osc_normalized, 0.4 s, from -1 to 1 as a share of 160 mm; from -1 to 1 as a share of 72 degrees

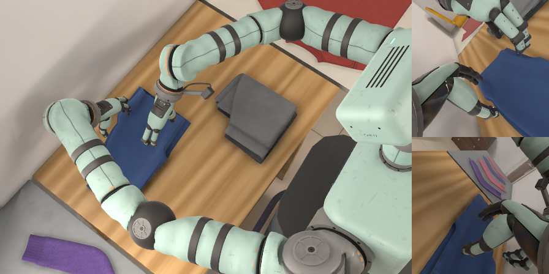R 517 93 101, 0 0 -100, 7 100 0, 64, tips 13 1 105, 18 77 105, 3 78 105. L 628 133 95, 0 0 -100, 7 100 0, 63, tips 12 -1 104, 18 -77 105, 3 -77 105. Base. Camera 187 425 1177, 20 -32 -92, -84 -54 1

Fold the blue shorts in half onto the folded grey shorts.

[0.039, 0.159, -0.127, 0.000, 0.000, 0.000, -0.60, 0.000, 0.000, 0.000, 0.000, 0.000, 0.000, 0.000, 0.000, 0.000, -0.002, -0.009, -0.154, 0.000, 0.000, 0.000, -0.57, 0.000, 0.000, 0.000, 0.000, 0.000, 0.000, 0.000, 0.000, 0.000, 0.000, 0.000, 0.000]
